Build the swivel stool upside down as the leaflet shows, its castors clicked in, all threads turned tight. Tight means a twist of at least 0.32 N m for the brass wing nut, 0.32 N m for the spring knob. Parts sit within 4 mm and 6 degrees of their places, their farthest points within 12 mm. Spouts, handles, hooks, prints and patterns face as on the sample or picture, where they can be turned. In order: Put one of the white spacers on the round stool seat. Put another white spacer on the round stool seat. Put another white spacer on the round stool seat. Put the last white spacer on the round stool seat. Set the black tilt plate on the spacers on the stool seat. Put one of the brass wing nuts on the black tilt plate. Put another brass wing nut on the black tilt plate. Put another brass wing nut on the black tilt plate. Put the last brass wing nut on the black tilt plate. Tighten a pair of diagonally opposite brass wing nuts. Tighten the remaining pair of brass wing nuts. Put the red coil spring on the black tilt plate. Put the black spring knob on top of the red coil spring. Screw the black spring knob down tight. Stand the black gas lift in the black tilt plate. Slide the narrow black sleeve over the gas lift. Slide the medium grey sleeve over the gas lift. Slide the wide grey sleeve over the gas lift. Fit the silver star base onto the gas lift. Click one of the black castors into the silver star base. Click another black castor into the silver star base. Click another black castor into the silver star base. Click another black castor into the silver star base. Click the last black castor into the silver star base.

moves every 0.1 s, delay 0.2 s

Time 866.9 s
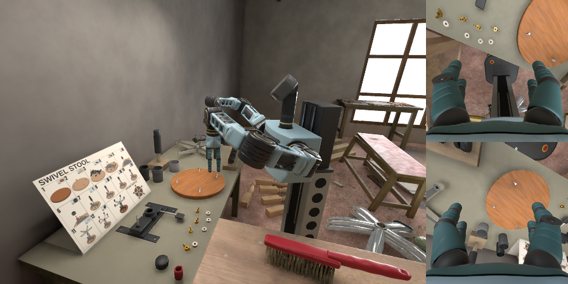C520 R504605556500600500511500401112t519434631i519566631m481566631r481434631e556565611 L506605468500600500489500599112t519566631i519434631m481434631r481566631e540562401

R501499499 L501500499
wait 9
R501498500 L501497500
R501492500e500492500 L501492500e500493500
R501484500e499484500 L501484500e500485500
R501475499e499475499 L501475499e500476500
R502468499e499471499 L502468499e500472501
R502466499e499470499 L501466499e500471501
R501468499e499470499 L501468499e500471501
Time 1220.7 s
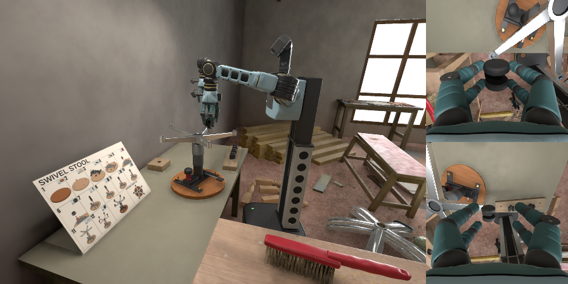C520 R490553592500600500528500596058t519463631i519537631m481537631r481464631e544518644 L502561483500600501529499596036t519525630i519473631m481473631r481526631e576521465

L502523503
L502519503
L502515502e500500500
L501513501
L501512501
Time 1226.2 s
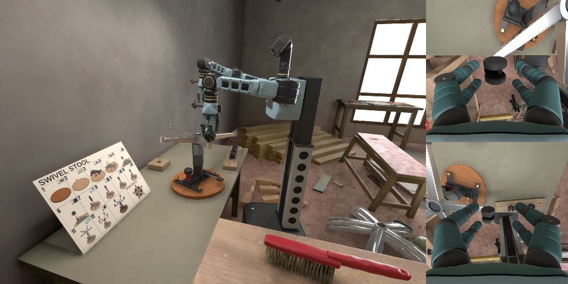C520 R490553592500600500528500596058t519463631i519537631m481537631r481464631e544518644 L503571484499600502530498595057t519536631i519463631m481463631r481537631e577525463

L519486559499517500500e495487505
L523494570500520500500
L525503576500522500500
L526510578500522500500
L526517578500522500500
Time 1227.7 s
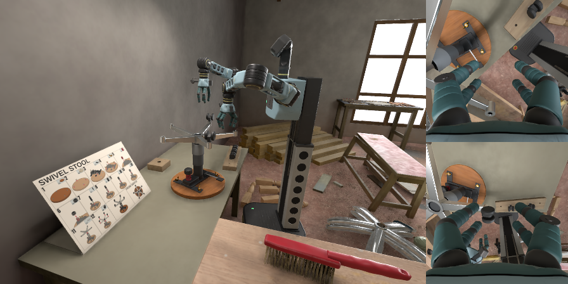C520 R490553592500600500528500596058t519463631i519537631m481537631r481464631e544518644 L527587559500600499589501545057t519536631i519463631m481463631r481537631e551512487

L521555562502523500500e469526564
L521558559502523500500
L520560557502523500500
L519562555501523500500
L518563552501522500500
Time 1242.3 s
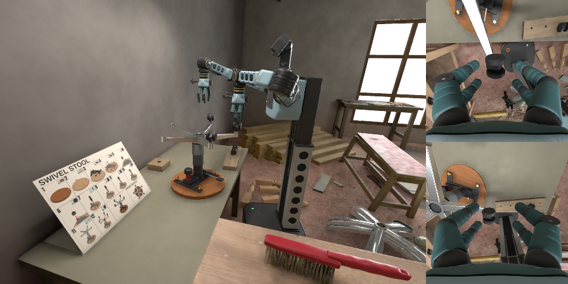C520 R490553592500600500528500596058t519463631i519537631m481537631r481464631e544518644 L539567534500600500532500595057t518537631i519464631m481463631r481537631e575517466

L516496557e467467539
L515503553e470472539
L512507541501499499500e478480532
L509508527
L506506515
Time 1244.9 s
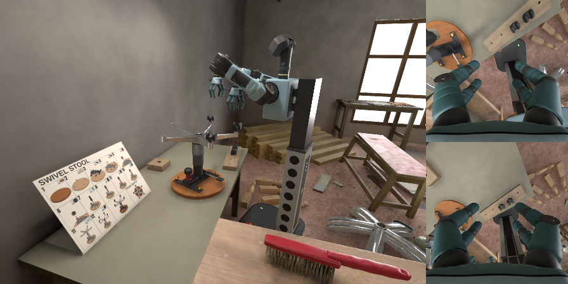C520 R513553653500600500576501565058t519463631i519537631m481537631r481464631e584519667 L542566595500600500578500563057t518537631i519464631m481463631r481537631e515501523

B500502486
hold
hold
hold
hold
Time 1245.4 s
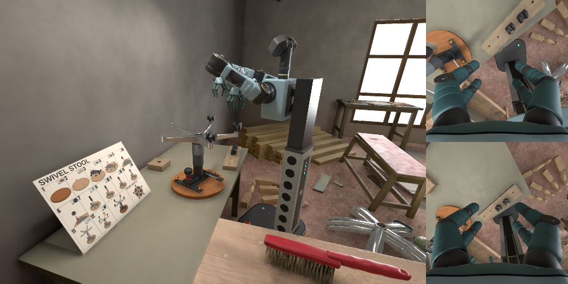C520 R518553659500600500580501560058t519463631i519537631m481537631r481464631e592519668 L542566599500600500582500557057t518537631i519464631m481463631r481537631e509501531

L502505503500502500500
L502512507500504500500
L503526513500509500500
L504541519500514500500
L505556524500519500500e491515542
L506566526500522500500e492520548
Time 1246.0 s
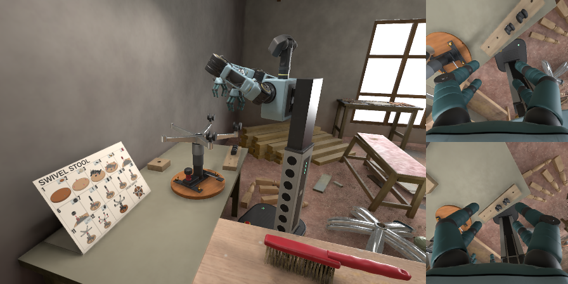C520 R518553659500600500580500560058t519463631i519537631m481537631r481464631e592518668 L543569601500600500584500554057t518537631i519464631m481463631r481537631e509501534

L506572527501523500500e493525550
L506575526501524500500e495531551
L506576526502525500500
L506577525502525500500
L506577525502525500500
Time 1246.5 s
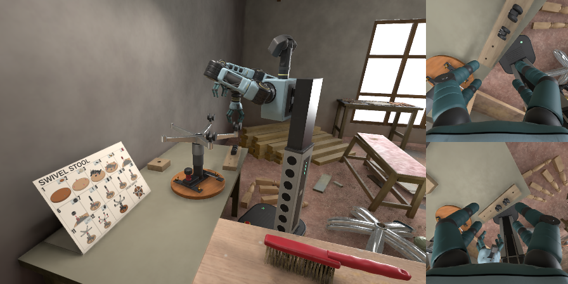C520 R518553659500600500580500560058t519463631i519537631m481537631r481464631e592518668 L544594611500600499596500529057t518537631i519464631m481463631r481537631e506509553

L506577524501525500500
L505572523501524501500
L505564520502521501500e513540534
L504549515502516500500
L503534510502511500500
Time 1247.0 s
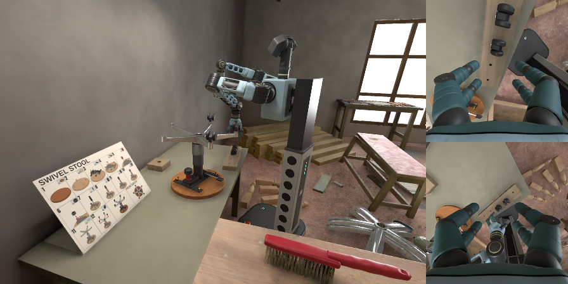C520 R518553659500600500580500560058t519463631i519537631m481537631r481464631e592518668 L546625621500600498600499496057t518537631i519464631m481463631r481537631e508527571

L501522504501507500500
L501514500
L500509498
L500506497
hold
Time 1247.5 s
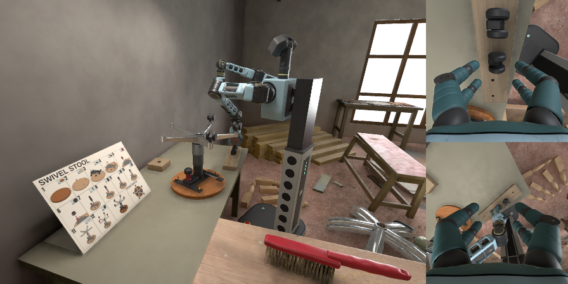C520 R518553659500600500580500560058t519463631i519537631m481537631r481464631e592518668 L547639625500600499598500480057t518537631i519464631m481463631r481537631e511536578

L501502498
L501501499
hold
hold
hold
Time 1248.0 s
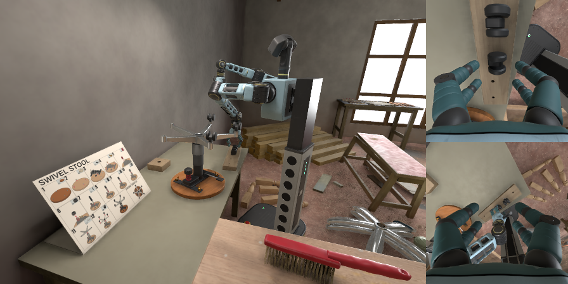C520 R518553659500600500580500560058t519463631i519537631m481537631r481464631e592518668 L547641625500600500598500480057t518537631i519464631m481463631r481537631e511537578

hold
hold
L500499499
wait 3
L501505499
L501512499e500513499
L501520499e500524497
L501525499e502527499
L500525499e502526498
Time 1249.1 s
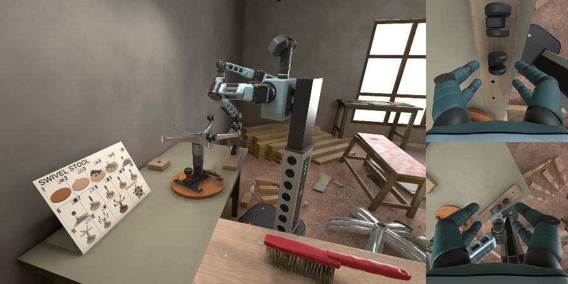C520 R518553659500600500580501560058t519463631i519537631m481537631r481464631e592518668 L546642624500600500598500480057t518537631i519464631m481463631r481537631e511538578

L501522499t500495500i500505500m500505500r500495500e502521498
L501516499e502517498
L501511500t500495500i500505500m500505500r500495500
L501507500t500495500i500505500m500505500r500495500
Lt500495500i500505500m500505500r500495500
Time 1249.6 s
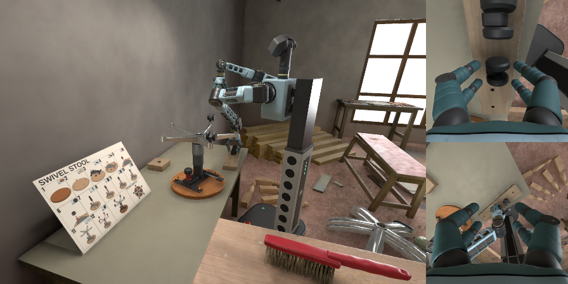C520 R518553659500600500580500560058t519463631i519537631m481537631r481464631e592519668 L546651624500600500598499480051t518533631i519466631m481466631r481534631e512547577

Lt500495500i500505500m500505500r500495500
Lt500495500i500505500m500505500r500496500
Lt501500500i500501500m500501500r500500501
Lt500488497i500520495m500519495r500481495
Lt500476491i500537484m500537484r500463484
Lt500467484i500548472m500547472r500453472
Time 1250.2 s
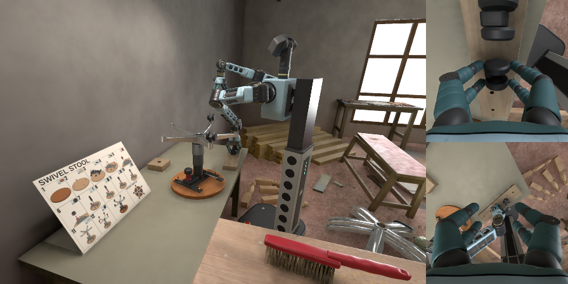C520 R518553659500600500580500560058t519463631i519537631m481537631r481464631e592518668 L547653624500600500598500480041t519528631i519471631m481472631r481529631e512549577

L501497499t500468485m500546473r500454473
L501493499t500469486
L501489499
L501486500
L500485500
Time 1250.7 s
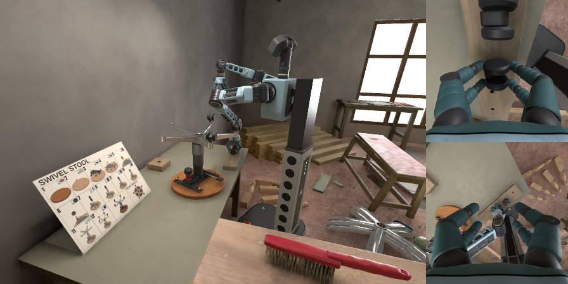C520 R518553659500600500580500560058t519463631i519537631m481537631r481464631e592518668 L547652624500600500598500480036t519525630i519473631m481474631r481526630e512549577

L500484500500499500500
L498483499
L494482498500497500500
L487479497500496500500
L479476496500493500500
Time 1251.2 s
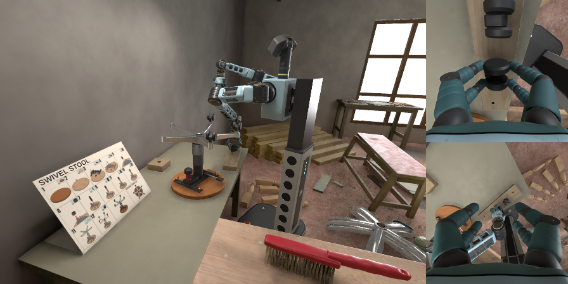C520 R518553659500600500580501560058t519463631i519537631m481537631r481464631e592518668 L546646624500600500598500480036t519525630i519473631m481474631r481526630e511545576

L470470494500491500500
L459463491500489501500
L449457487500486501500
L442453484500485500500
L438451481500484500500
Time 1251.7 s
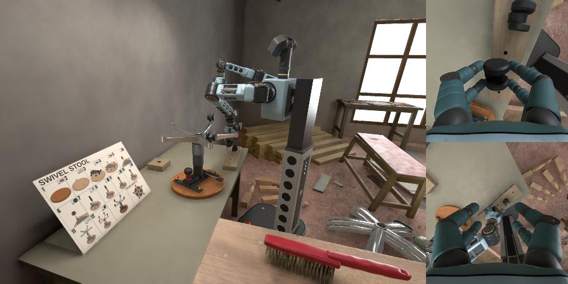C520 R518553659500600500580501560058t519463631i519537631m481537631r481464631e592518668 L535635622500600500600500491036t519525630i519473631m481474631r481526630e506538568

L437450479500483500500
L438450476499483500500
L438450474499483500500e498480454
L439450471499483500500e501481458
L439450469499483500500
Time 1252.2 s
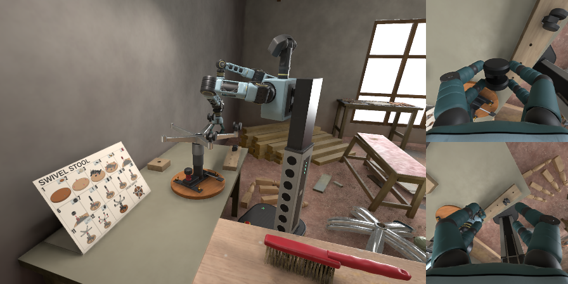C520 R518553659500600500580500560058t519463631i519537631m481537631r481464631e592518668 L510616615500600501599500514036t519525630i519473631m481474631r481526630e500528548

L440451467499483501500
L442451464500483501500
L443452461500483501500
L444452458499483500500
L446453455499483500500
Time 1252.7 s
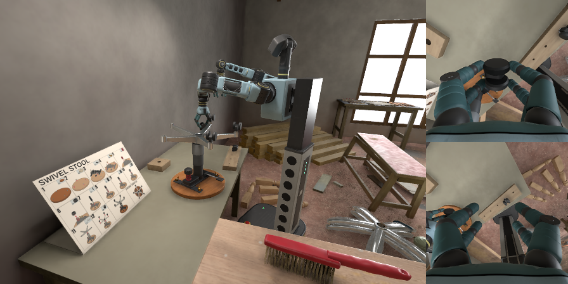C520 R518553659500600500580500560058t519463631i519537631m481537631r481464631e592518668 L486597603500600501593500536036t519525630i519473631m481474631r481526630e501522531

L448454453499483500500t499470487i501547471m501546472r501455474e507493480
L451455449499483500500e508492481
L453456446499483501500
L456457442499483501500
L459459439499483501500
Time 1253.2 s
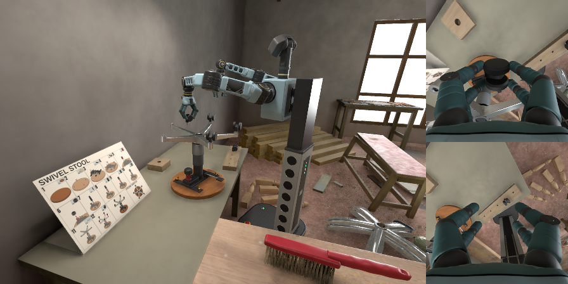C520 R518553659500600500580500560058t519463631i519537631m481537631r481464631e592518669 L464578585501600501582499557036t518525630i519473631m481474631r481526630e504520520

L462461435499482500500
L466464431499482500500
L471468428499483500500
L476471424498483500500
L482475422498483500500
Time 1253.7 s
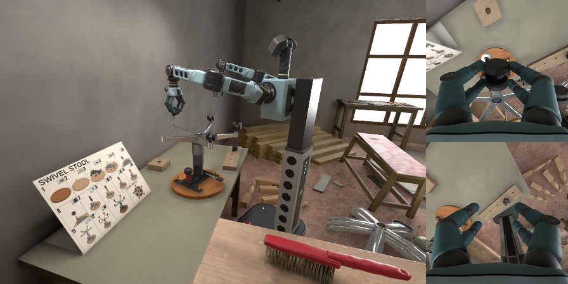C520 R518553659500600500580500560058t519463631i519537631m481537631r481464631e592518669 L447563560501600502567498574036t518525630i519473631m481474631r481526630e507519513

L488480419498483500500
L494486417499483501500
L500493416499482501500
L505498418499483500500
L509503425498484500500
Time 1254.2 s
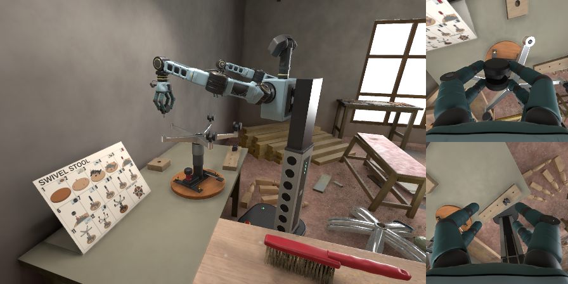C520 R518553659500600500580500560058t519463631i519537631m481537631r481464631e592518669 L440555529500600502548498588036t518525630i519473631m481474631r481526630e510520506

L511506438498487500500
L511507455498490500500
L509506471
L507506484
L506506493
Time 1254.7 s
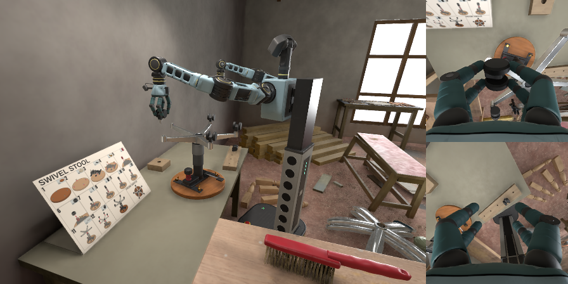C520 R518553659500600500580500560058t519463631i519537631m481537631r481464631e592519669 L443557503500600502531498595036t518525630i519473631m481474631r481526630e515526497

L505506497
L504504499
hold
L503500500
hold
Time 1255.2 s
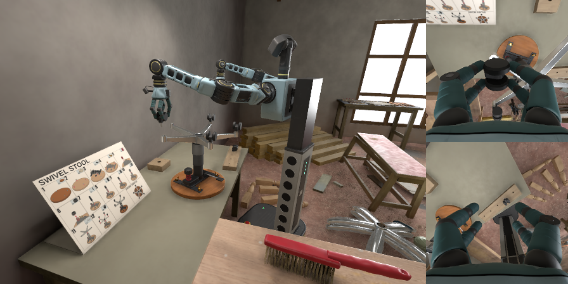C520 R518553659500600500580500560058t519463631i519537631m481537631r481464631e592519669 L444559500500600501530499596036t518525630i519473631m481474631r481526630e516529494

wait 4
L503499501
hold
hold
hold
L504504501
L505510501500500499500
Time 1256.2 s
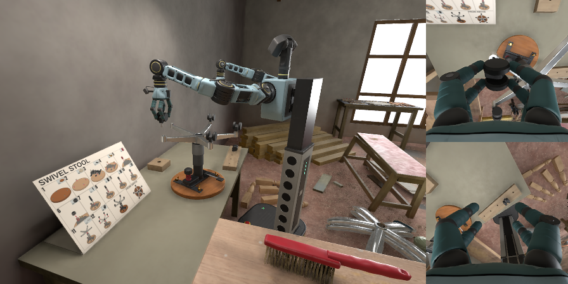C520 R518553659500600500580500560058t519463631i519537631m481537631r481464631e592519669 L444559501500600500530500596036t518525630i519473631m481474631r481526630e517530494

L506517501
L507522501500501499500
L507523501500501499500t500471488i501547471m501546472r501455474
L506521501
L504517501
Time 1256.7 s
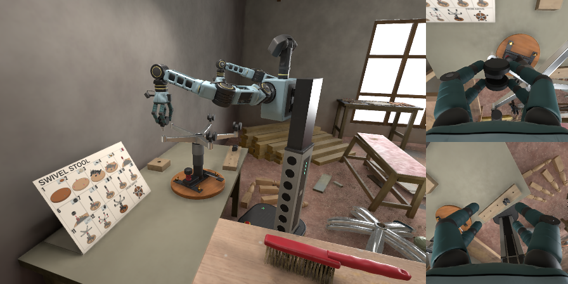C520 R518553659500600500580500560058t519463631i519537631m481537631r481464631e592519669 L445565501501600500530499595036t518525630i519473631m481474631r481526630e518532492

L503514500
L503513500
L503512500
L503509500
L502505500
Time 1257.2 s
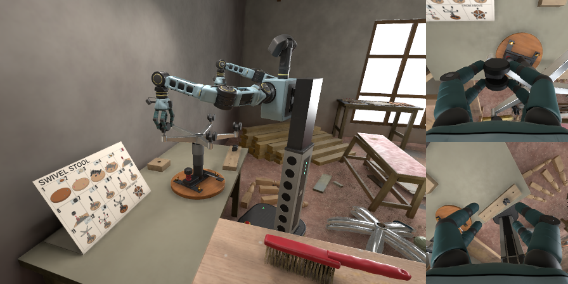C520 R518553659500600500580500560058t519463631i519537631m481537631r481464631e592519669 L446572501502600500530499595036t519525630i519473631m481474631r481526630e519535491

hold
hold
hold
L501502500
L500505499
L499508499
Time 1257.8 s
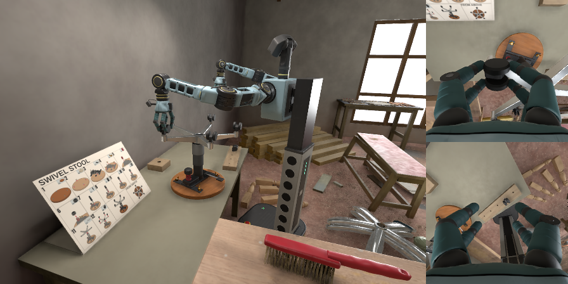C520 R518553659500600500580500560058t519463631i519537631m481537631r481464631e592519669 L446574501502600500530499595036t519525630i519473631m481474631r481526630e520536490

L498510499
L498512499
L498512499
L499513499
L499514499
